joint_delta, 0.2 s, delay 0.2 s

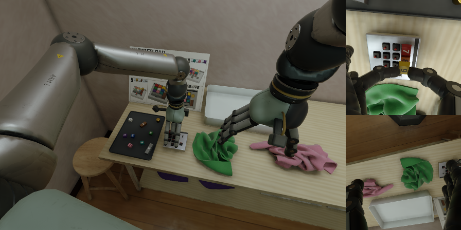R joints 135 26 -102 122 -74 38 97, 396 -77 1130, 0 0 -100, 0 100 0, 126, tips 0 -75 145, 23 74 147, 0 74 147, -23 74 147. L joints 96 29 -113 87 -71 9 -24, 557 180 859, -6 -1 -100, 99 14 -6, 10, tips 0 15 129, 23 -82 143, 0 -12 131, -23 -83 143. Torso joints 727. Base. Camera 130 27 1453, 63 24 -74, 35 -93 0

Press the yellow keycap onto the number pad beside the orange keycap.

R499500500501500500501500 L482473502478509489514490t500497498i500499500m500505498r500500500 B500500500
